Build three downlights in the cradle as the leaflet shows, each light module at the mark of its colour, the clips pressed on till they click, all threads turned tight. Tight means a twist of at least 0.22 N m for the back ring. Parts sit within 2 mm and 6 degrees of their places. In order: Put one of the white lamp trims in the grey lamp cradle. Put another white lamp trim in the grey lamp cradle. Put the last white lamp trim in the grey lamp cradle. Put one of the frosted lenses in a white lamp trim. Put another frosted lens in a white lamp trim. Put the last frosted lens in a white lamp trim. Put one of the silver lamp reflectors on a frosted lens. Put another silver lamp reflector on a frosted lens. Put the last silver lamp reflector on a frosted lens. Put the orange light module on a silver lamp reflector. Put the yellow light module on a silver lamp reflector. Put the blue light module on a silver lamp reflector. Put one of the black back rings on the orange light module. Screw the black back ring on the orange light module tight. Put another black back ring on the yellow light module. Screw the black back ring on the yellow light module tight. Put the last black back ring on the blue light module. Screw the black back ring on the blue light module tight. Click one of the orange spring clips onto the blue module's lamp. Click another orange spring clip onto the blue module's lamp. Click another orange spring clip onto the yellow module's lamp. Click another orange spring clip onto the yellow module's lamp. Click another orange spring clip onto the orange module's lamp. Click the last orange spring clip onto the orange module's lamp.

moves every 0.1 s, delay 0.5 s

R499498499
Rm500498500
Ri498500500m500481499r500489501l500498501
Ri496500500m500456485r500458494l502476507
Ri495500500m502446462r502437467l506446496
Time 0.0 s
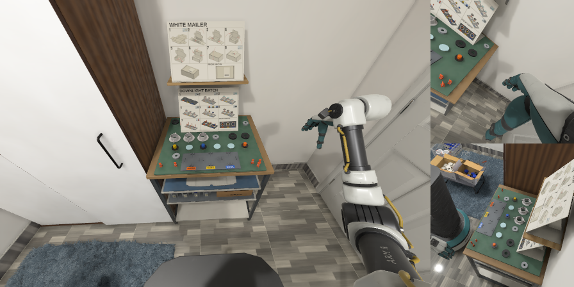C543 R604604370500600500496500600096t515488623i521606624m504606625r487607622l472604602e595602282 E497541

Rm502461457r503451448l507440468
Ri498500500m502484470l505463455
Rl501490466
Rm500499494
Rm500500496r500500498l500502495
R499495499m500500497r500501496l501501497
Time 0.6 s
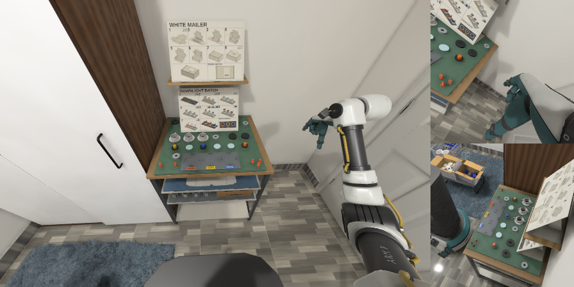C543 R604604370500600500496500600073t515488623i516604624m505548590r489542589l477548596e595602282 E497541

R499488499r500501496e501490499
R499479499r500500498l500500499e500481499
R499470498r500500499e499473499
R498471498e499473500
R498472499e499474500
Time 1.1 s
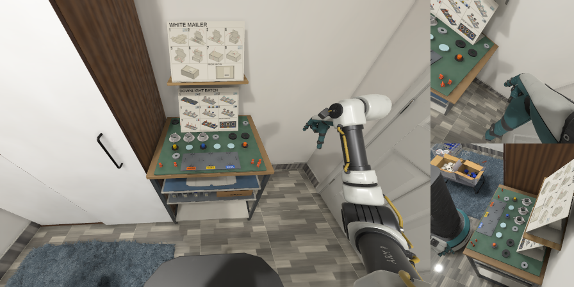C543 R604604370500600500496500600072t515488623i515606624m506544575r490540569l479539561e595602282 E497541

R498475500e499475500
R499478500e500477498
R499480499e501478497
R499486499e501482495
hold
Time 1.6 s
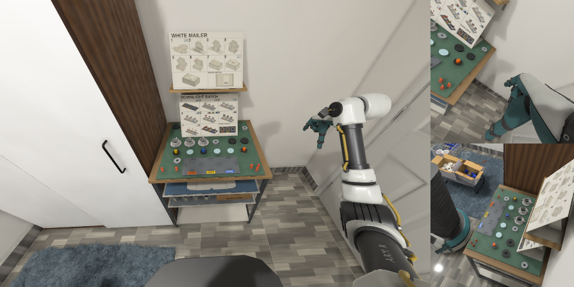C542 R604602372500600500496500600072t515488623i515606624m506544574r490540566l479539560e594601285 E497541

hold
hold
R499497499
hold
R499497498t500503501i500497501
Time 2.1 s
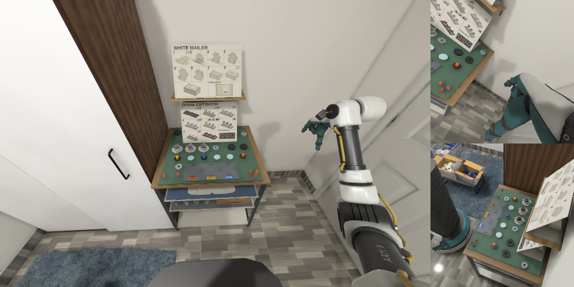C542 R604605373500600500496500600072t515488623i515606624m506544574r490540566l479539560e593603285 E497541

R498504495500499500500t500512501i500489501
R497513491500498500500i500489501
R495525485500497500500t500512500i500488500
R493536481500496500500t500511501i500488501m500500499r500500499l500500499
R492544477500495500500t500503500i500497500m500499500r499500500l501500500
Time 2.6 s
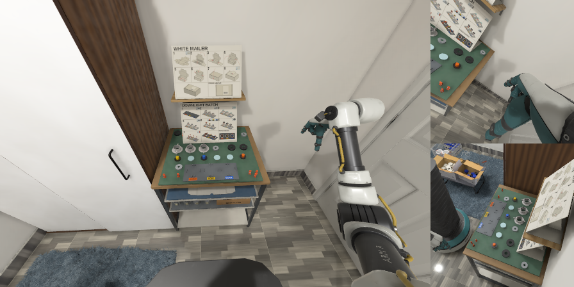C542 R604605373500600500496500600071t515488623i515605624m506544574r490540566l479539560e593602285 E497541

R492547476500495500500t500501500i499500500m500499500r499500500
R492547476501495500500i500502500m500500501r500500501
R492547476500495500500
R492547476500495500500
R492547477500494500500
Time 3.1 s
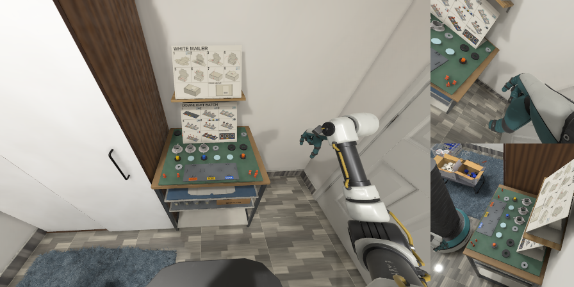C542 R601620366500600500490500599044t515506625i515586626m506544574r490540566l479539559e599608272 E497541

R492547477500494500500r500500499
R493545478500495500500m500500499
R494537481500496500500
R495527486
R496514493500498500500
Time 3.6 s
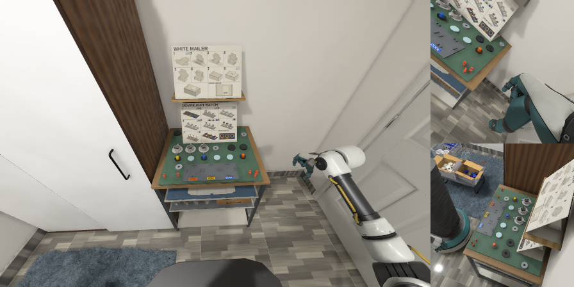C542 R598644355500600500481500598046t515505625i515588626m506544575r490540567l479539560e603612253 E497541

R498505497
hold
hold
hold
hold
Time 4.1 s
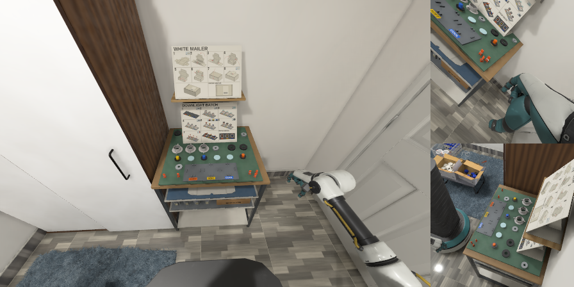C541 R596661347500600500475500597046t515505625i515588626m506544574r490540566l479539560e602616244 E497541

hold
R498497501
hold
R497497500
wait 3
E497500
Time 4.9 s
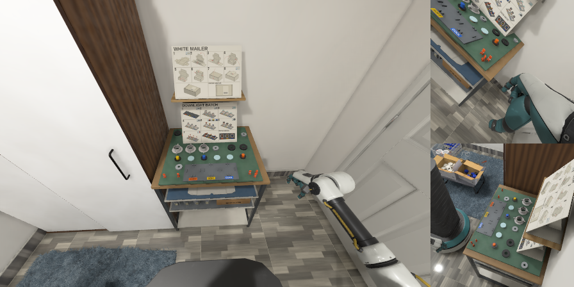C541 R596661347500600500475500597046t515505625i515588626m506544574r490540566l479539560e602616244 E497541

E479500
E449501
E414501
E388502
E378502
E388502
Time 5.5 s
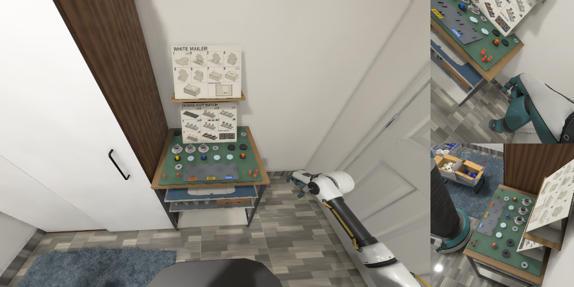C541 R593661348500600500473500596046t515505625i515588626m506544574r490540566l479539560e602616245 E497541

E415501
hold
hold
hold
hold
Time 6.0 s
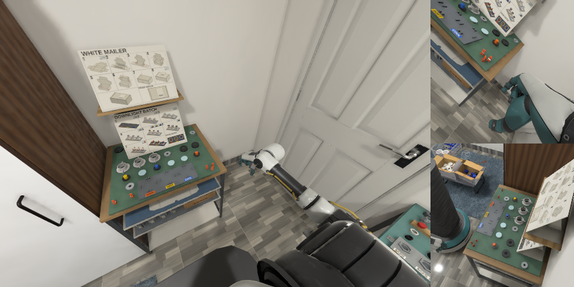C542 R515660380500600500425500567046t515505625i515588626m506544574r490540566l479539560e577616298 E464542

hold
hold
hold
B501499502
B504498509
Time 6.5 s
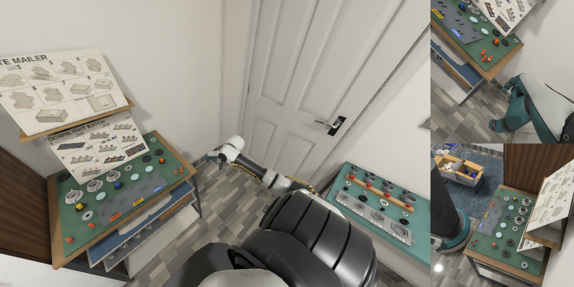C542 R497660381500600500418500557046t515505625i515588626m506544574r490540566l479539560e569616307 E457542

B509495520
B515492532
B521490543
B526488553
B530486562
B533484570
B536483576
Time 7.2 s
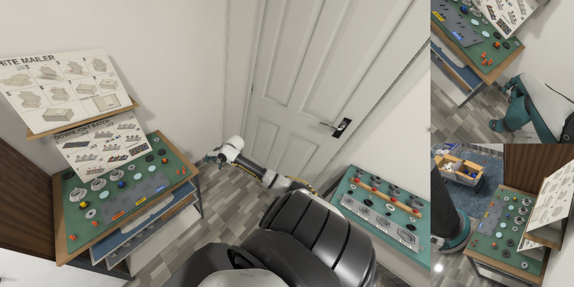C542 R497660382500600500418500557046t515505625i515588626m506544574r490540566l479539560e568616308 E457542

R499499500 B538483580
B540482583
B540482583
B540482583
B540483582
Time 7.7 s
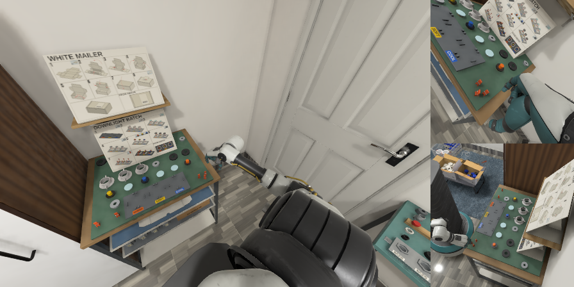C542 R497660381500600500418500557046t515505625i515588626m506544574r490540566l479539560e568616307 E457542

B537484576
B534484571
B530485564
B526487555
B521490546
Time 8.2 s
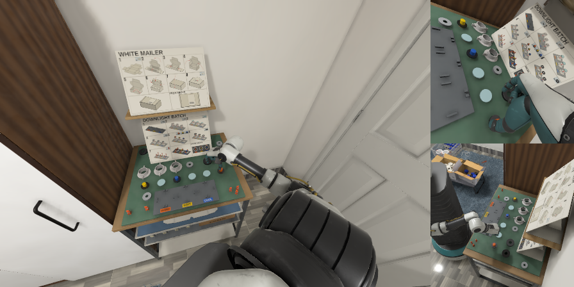C542 R497661381500600500418500557046t515505625i515588626m506544574r490540566l479539560e568616306 E457542

B516492534
B511495523
B505497511
hold
hold
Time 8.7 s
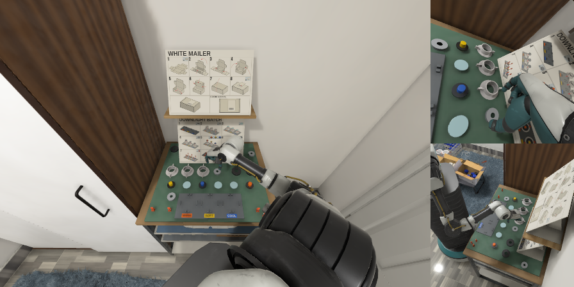C542 R497661380500600500418500557046t515505625i515588626m506544574r490540566l479539560e569616305 E457542

hold
hold
hold
R499495500500499500500
R499492500500498500500
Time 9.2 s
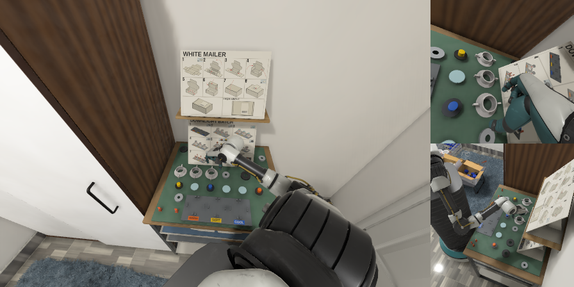C542 R497660381500600500418500557046t515505625i515588626m506544574r490540566l479539560e569615306 E457542

R497494502500495500500
R494501505500493500500
R490511508500488500500
R489519510500485500500
R490524509500483500500
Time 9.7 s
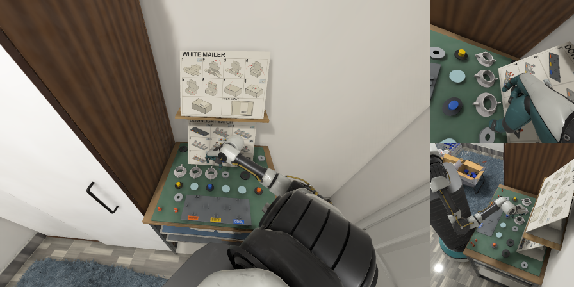C542 R497659381500600500417500556046t515505625i515588626m506544574r490540566l479539560e570614307 E457542

R493524506500484500500
R497519502500488500500
R499513500501492500500
R500506499501496500500
hold
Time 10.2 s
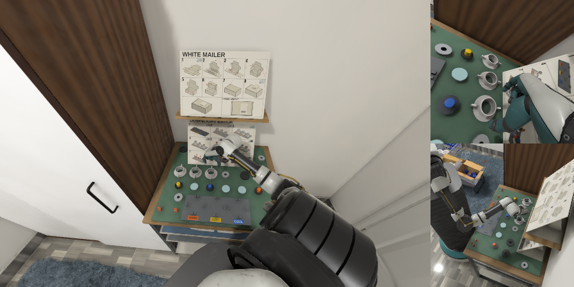C542 R494666385500600500408500538046t515505625i515588626m506544574r490540566l479539560e559619310 E457542

hold
R499498499500500500500
hold
R499502499t500504500i500497500
R500507498
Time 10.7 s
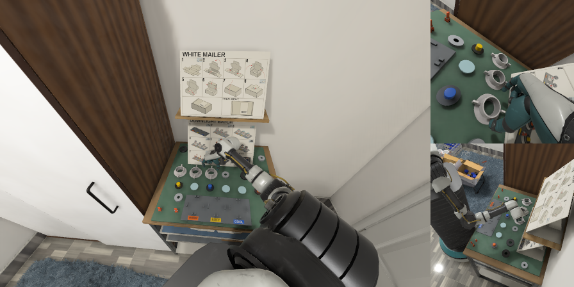C542 R493672386500600500403500526046t515505625i515588626m506544574r490540566l479539560e554620312 E457542

R500513498i500497500
R500517498t500504500i500496500l500500499
R499517499t500501500i500499500l499500500
R499514499t500507500i500493500m500500499r500500499l500500499
R499509499t500499500i500501500m500500501r500500501l500500501
R500505499m500500501l501500500
hold
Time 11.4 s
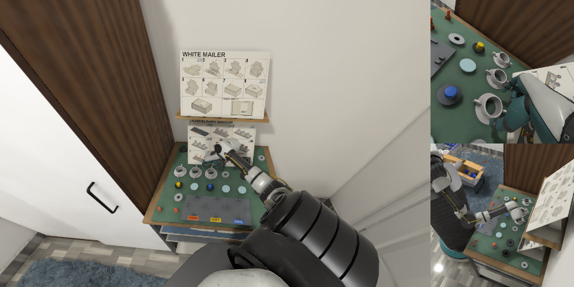C542 R493676386500600500403500526041t515509625i515585626m506544574r490540566l479539560e552621311 E457542

hold
hold
Rr500500499
hold
hold
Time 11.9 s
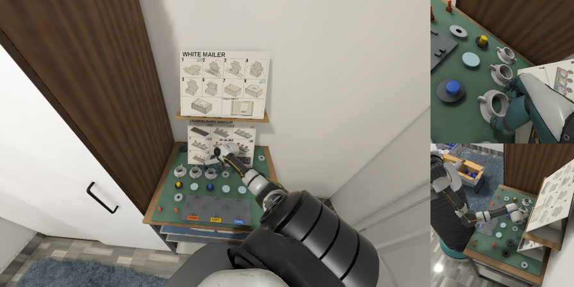C542 R493683386500600500403500526038t515510625i515584626m506544575r490540567l479539560e549623310 E457542

hold
R500499499
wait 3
Rt500504500i500496500
hold
Rt500504500i500496500
Rt500503500i500495500
Rt500503500
Rt500504500i500495500
Ri500495499
Rt501511499i501488498m500500497r500501498l500500498
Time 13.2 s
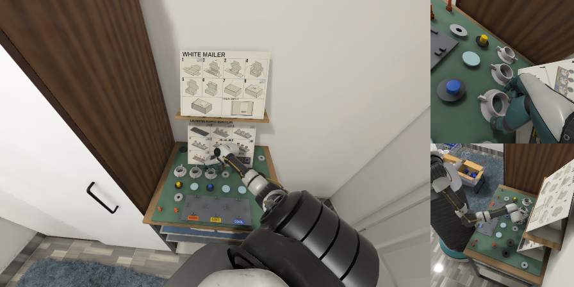C542 R493683386500600500403500526034t515513625i515580626m506544575r490540566l479539559e549623310 E457542

R500498499t501520497i502480496r500500497
Rt501522496i502479496m500500497r500500497l501500497
R500494498t501524495i502478495m500500497r500500497
R500488498m500500497r500500497l501500498
R497480491m500500497r500500497l500500498
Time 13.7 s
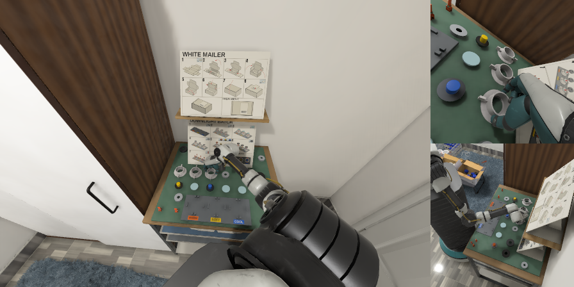C542 R493683386500600500403500526031t515514625i515576625m506544574r490540565l479539559e549623310 E457542

R492473479i503477495m500500497r500500497l500500498
R486473463
R481479451m500500497r500501497l500501498
R479488444
R478494442t502522495m500500497l500501498
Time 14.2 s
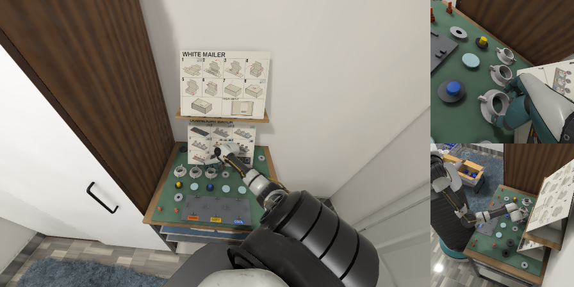C542 R492678384500600500403500526029t515516625i515576625m506544568r490540560l479539555e552622309 E457542

R477498442
R477501442m500501498r499501499l500501499
R478505445
R480510449
R484513462r500502499
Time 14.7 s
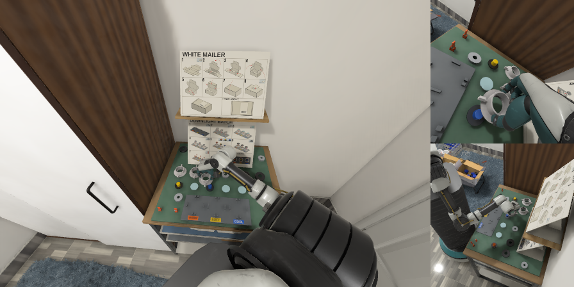C542 R484671362500600501403500526029t515516624i516576626m506544564r491541557l479540552e558627297 E457542

R491512479
R497507494
hold
hold
hold
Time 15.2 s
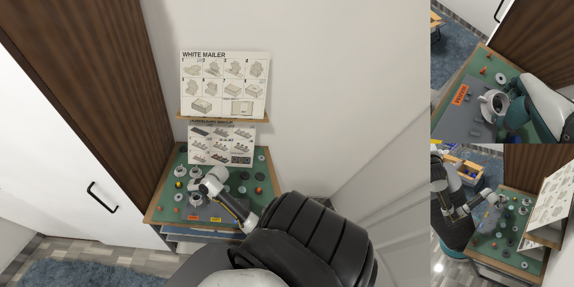C542 R474674337500600500403500526029t515516624i516576626m506545563r490542556l478541551e547638271 E457542

R498499499
R498499499500501500500
R499500500500502500500
R500501500500502500500
R500503500
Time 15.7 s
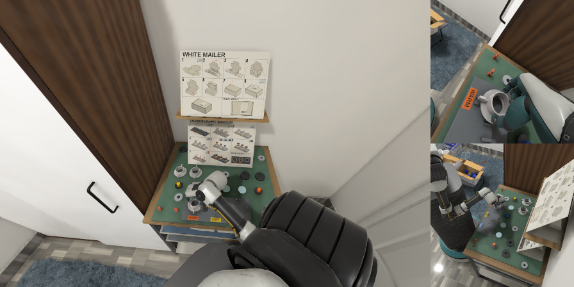C542 R474676335500600500403500526029t515516624i516576626m506545563r490543556l478541551e545638269 E457542

R500503500500501500500t503523496
R499503500
R499503499
R499504499
R499504499
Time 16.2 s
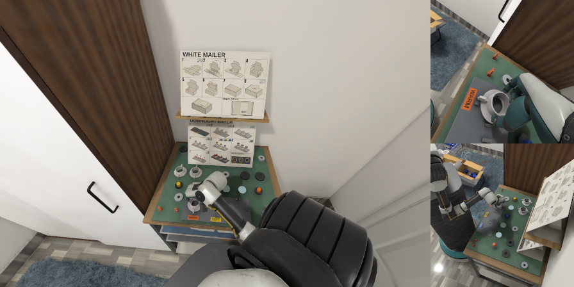C542 R474677335500600500404500528029t515516624i516576626m506545563r490543556l478541551e545638268 E457542

R499503500
R500502500
R500501500
hold
hold
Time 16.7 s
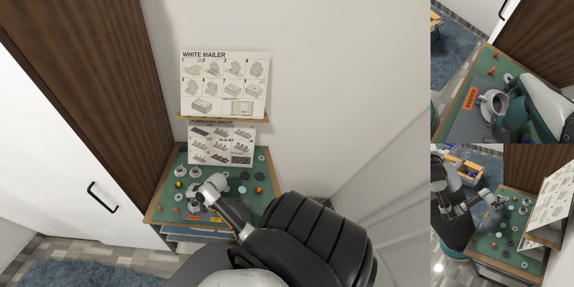C542 R474680335500600500404500528029t516516624i516576626m506545563r490543556l478541551e545638268 E457542

Rt501511498i501488498
Rt501500500i500499500
Rt500498500i500502500
Rt500496500i500504500
Rt500490500i500510500m500499503r500499502l500499502
Ri500512500m500499507r500496503l501497503
Rt499494500i499507500m500498507r500499505l500498505
Ri499501500m500500506r500499504
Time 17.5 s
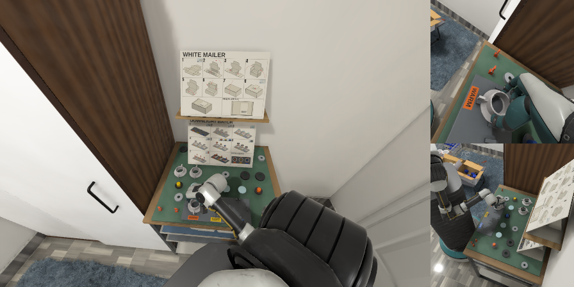C542 R474680336500600500404500528032t516514624i516578626m506545563r490543556l478541551e545638268 E457542

R498494500t499500500m500500505l500500502
R499487500r500501504l501500502
R497482503500501500500r500501504
R494482509500502500500r500500502l501500502
R487484521500505500500r500499501l500500502
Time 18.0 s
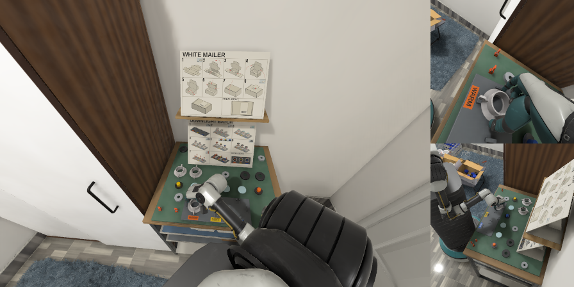C542 R474681335500600500404500528046t515505624i515589626m506543570r490541561l478539556e545638268 E457542

R480489535500507499500r500499501
R474493545500509500500
R472496548500510500500r500500501
R472498548500510500500
R472498548500510500500
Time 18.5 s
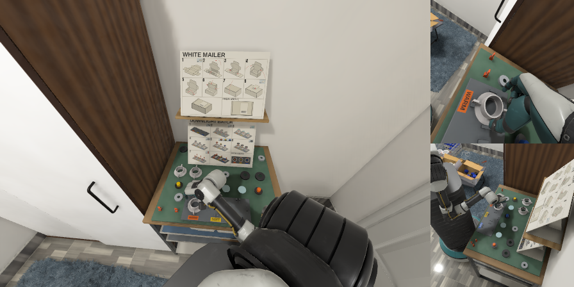C542 R472674339500600500405499531046t515505624i515588626m506543574r490541565l479539559e543639272 E457542

R473498548501510500500
R473498548501510500500m500500501
R474498547501510500500
R474498545501510500500
R478498537501508500500
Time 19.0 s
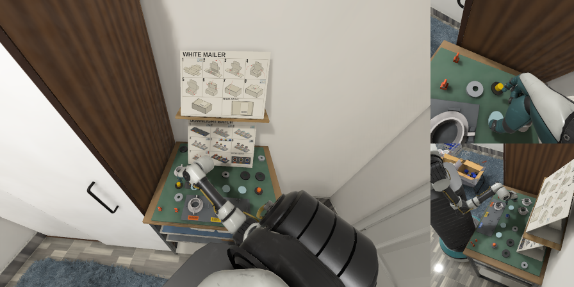C542 R459672363500600499411500546046t515505624i515588626m506543574r490540566l478539559e525636288 E457542

R484498527501506500500
R492498515
R497498506501502500500
hold
hold
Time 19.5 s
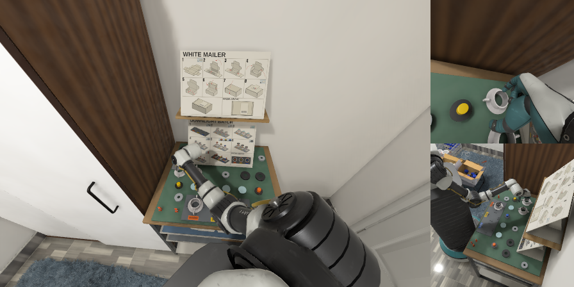C542 R447672385500600499420501560046t515505624i515588626m506543574r490540566l478539559e507626304 E457542

R500505499t500504500i500497500
R500511499
R500517498i500497500
R500517498t500503500m500500499
R500516498t501510500i501491500m500500498r500500498l501501498
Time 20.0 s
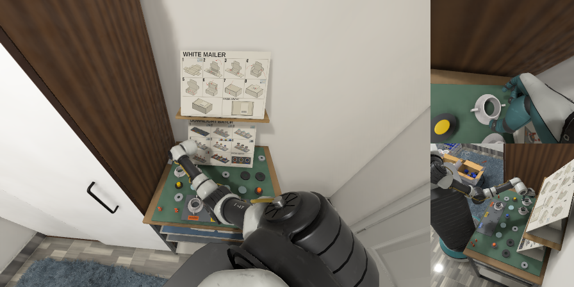C542 R445672390500600500422500563045t515505624i515588626m506543574r490540566l478539559e504623307 E457542

R500512499t500503500i500498500m500501500r499500500l501500500
R500506499t500497500i500502500r500500501l500500501
R500502499m500500501r500500501
Rt500497500
hold
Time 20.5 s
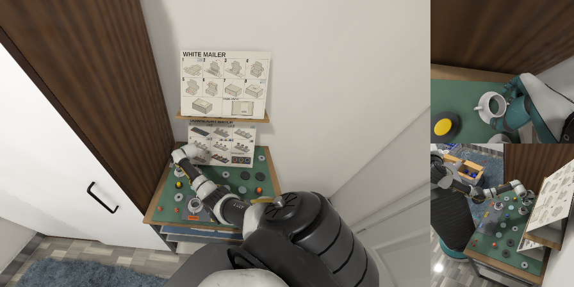C542 R445680390500600499422500563036t515512625i515583626m506543574r490540566l479539559e503623307 E457542

hold
Rt500505500i500497500
hold
Rt500505500i500497500
Rt500504500i500496500
Ri500495500
Rt500503500i500495500
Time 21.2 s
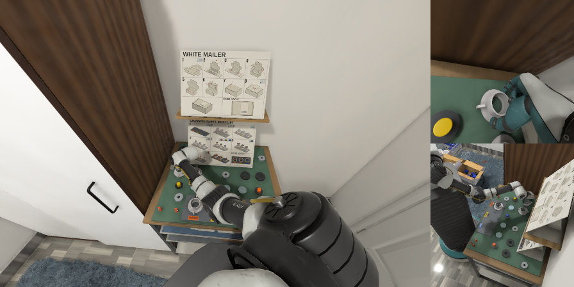C542 R445682390500600500422500563038t515510625i515584626m506543574r490540566l478539560e503623307 E457542

Ri500496499
Rt501512498i501488498m500500498r500500498l501500498
Rt502520496i502481496m500500497r500500497
Rt501522495i502480496m500500497r500500497l501500497
R501494498t501523495i502477495m500500497r500500497
R501487498m500500497r500500497l501500497
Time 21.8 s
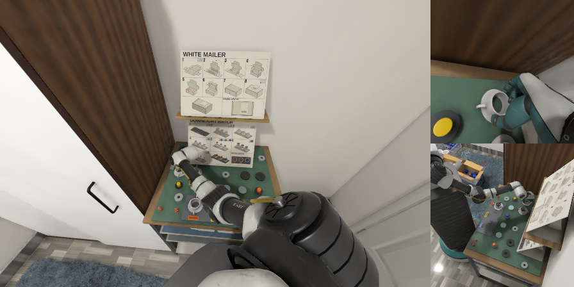C542 R445682390500600500422500563031t515515625i515578626m506543574r490540566l478539560e503623307 E457542

R507478492m500500497r500500497
R517472482m500500497r500500497l500500498
R529474470m500500497r500500497l500500498
R538480462
R543489457m500500497r500501498l500501498
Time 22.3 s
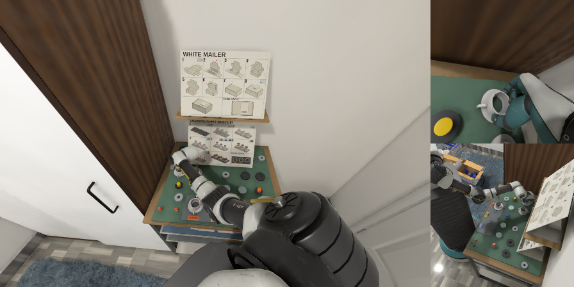C542 R445681389500600500422500563028t515517624i514577625m506544570r490540562l479539556e503623306 E457542

R545494454
R544497455
R543499455m500501499r499501499l500501499
R544500455
R544500455
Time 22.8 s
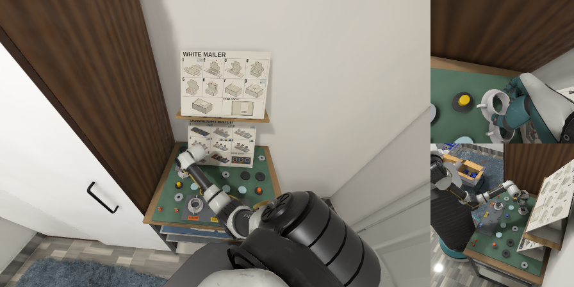C542 R461670374500600500422500563028t515517624i514577625m506544565r491541558l479540552e521634295 E457542

R544500456r500502499l500501499
R544502455
R541505457
R537510461
R528513471
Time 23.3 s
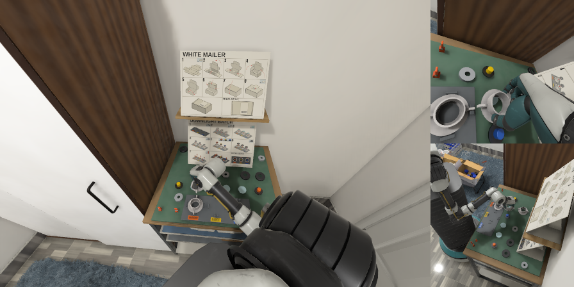C542 R481670354500600500422500563029t515517624i514577625m506544563r490541557l478541551e550636279 E457542

R514512484
R503508495
hold
hold
Rt500522495i504477495
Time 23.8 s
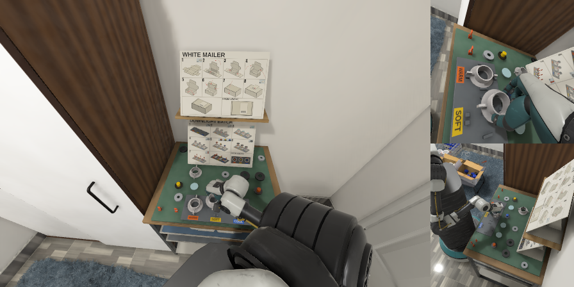C542 R500674335500600500422500563029t515517624i514577625m506545563r490543556l478542550e578623267 E457542

hold
hold
hold
R498500501
R497500502
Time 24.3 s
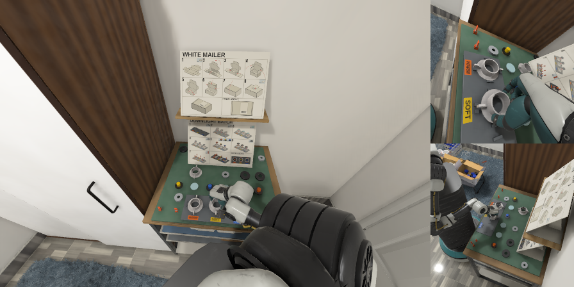C542 R501676333500600500422500563029t514517624i515577625m506545563r490543556l478542550e579623265 E457542

hold
hold
Rt503522495
hold
R499499499
